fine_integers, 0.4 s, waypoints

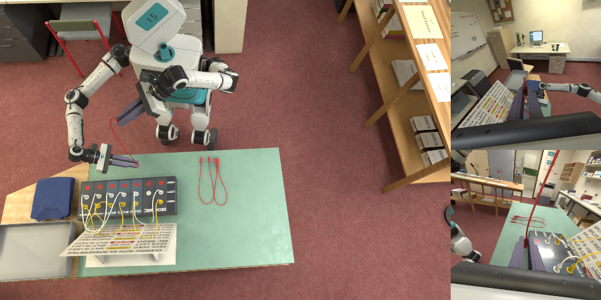R 566 -61 160, -10 90 -43, 99 13 4, 11. L 539 -8 576, 47 -73 -50, -84 -54 0, 11. Base. Camera 962 401 1507, -37 -3 -93, -15 99 2
56603,-6091,15979,-13941,-16383,-9248,1091,53948,-845,57573,20793,-11356,11999,1086,0,0,0

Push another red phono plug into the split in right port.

63036,-6129,20803,-16978,-14526,-10635,0,60822,2219,44016,24210,-11513,9221,0,-9,2,1
